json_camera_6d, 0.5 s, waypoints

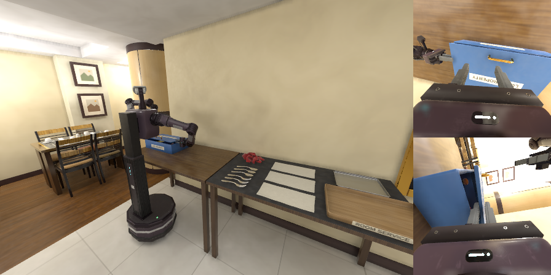R -356 41 1836, -83 -12 54, 3 -98 -18, 13. L -565 -146 1841, 20 97 15, -81 8 58, 61. Base. Camera 656, -3 -96 -26
{"right": {"position": [-0.356, 0.041, 1.836], "rotation": [-0.552, 0.130, -0.824, 0.031, -0.984, -0.177], "gripper": 0.013}, "left": {"position": [-0.565, -0.146, 1.841], "rotation": [-0.550, 0.237, -0.801, -0.811, 0.078, 0.580], "gripper": 0.061}, "base": [0.000, 0.000, 0.000]}

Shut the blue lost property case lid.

{"right": {"position": [-0.353, 0.049, 1.836], "rotation": [-0.552, 0.167, -0.817, 0.012, -0.978, -0.208], "gripper": 0.012}, "left": {"position": [-0.565, -0.146, 1.841], "rotation": [-0.550, 0.237, -0.801, -0.811, 0.078, 0.580], "gripper": 0.061}, "base": [0.000, 0.000, 0.000]}
